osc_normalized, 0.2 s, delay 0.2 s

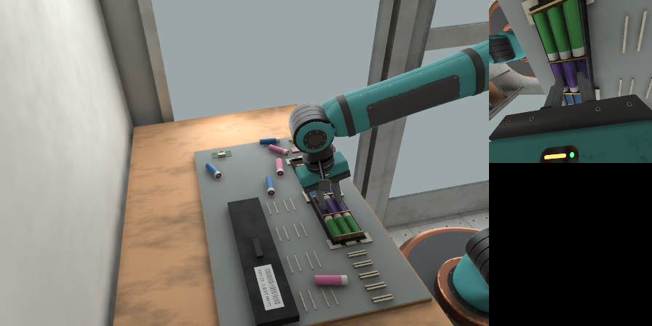R 498 -250 41, -25 10 -96, 91 -33 -27, 28. Camera 993 235 648, -39 -71 -58, -86 51 -6

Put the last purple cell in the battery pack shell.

[-0.088, -0.138, 0.034, 0.021, -0.045, 0.121, 0.50]
